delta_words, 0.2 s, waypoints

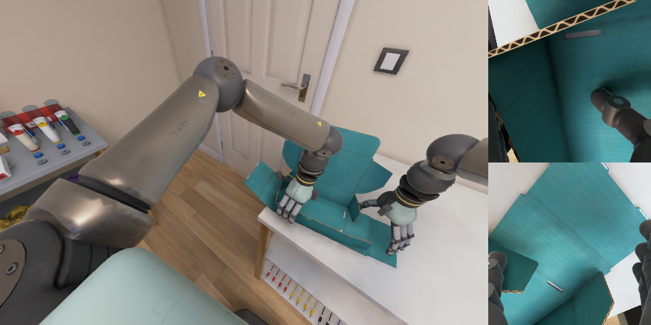R 416 537 274, -1 100 0, 31 1 -95, 126, tips 0 -73 146, 23 72 147, 0 72 147, -23 72 147. L 168 568 349, -13 98 -13, 67 18 72, 44, tips 0 30 142, 23 -37 147, 0 -33 146, -23 -33 146. Base. Head 29 43. Camera 1391, 0 69 73, 100 0 0

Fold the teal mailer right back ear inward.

R left 34 up 1 away 19 tipaway 0 close 1t500499499i500500500m500500500r500500500 L left 3 down 12 near 3 tipnear 1 tipleft 1 open 5t500505503i500504500m500500500r500500500 B500500500
